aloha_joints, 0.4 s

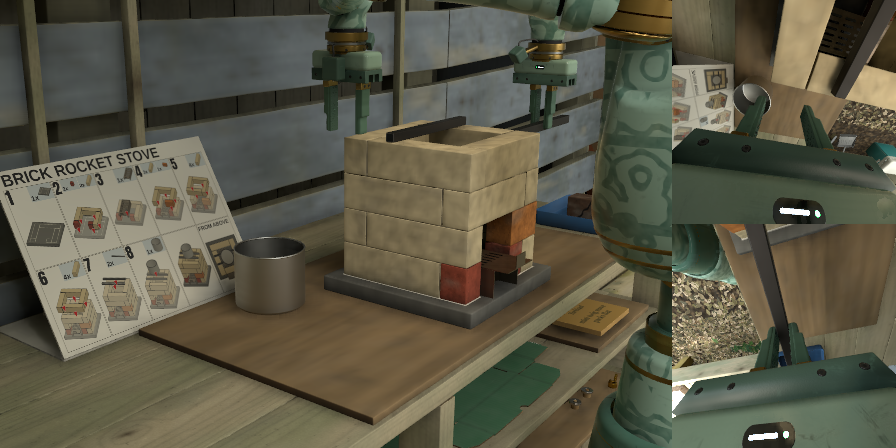R joints 109 60 -115 121 -116 90 -58, 385 -273 282, 0 0 -100, 100 1 0, 16. L joints 102 27 -105 79 -109 97 -69, 536 155 314, 0 0 -100, -100 0 0, 50. Torso joints 426. Base. Camera -297 1232 528, 60 -75 -27, -78 -62 0
[1.786, 0.466, -1.831, 1.376, -1.909, 1.691, -1.202, 0.45, 1.894, 1.051, -2.007, 2.118, -2.032, 1.576, -1.004, 0.14, 0.426, 0.000, 0.000, 0.000]

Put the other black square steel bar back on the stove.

[1.673, 0.540, -1.860, 1.310, -1.930, 1.573, -1.277, 0.45, 1.991, 0.879, -1.932, 2.097, -1.909, 1.663, -0.917, 0.00, 0.426, 0.000, 0.000, 0.000]
